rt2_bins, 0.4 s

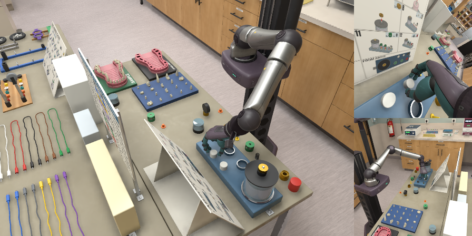R 438 438 72, 0 0 -100, 64 -77 0, 33, tips 16 21 124, 24 69 125, 6 69 126, -10 43 56, -22 42 51. Base. Camera 792 1080 923, -23 -70 -67, -94 35 -5

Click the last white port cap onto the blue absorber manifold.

0 121 136 136 128 128 128 149 127 130 128 128 128 128 128 128 127 128 127 133 128 126 134 128 128 128
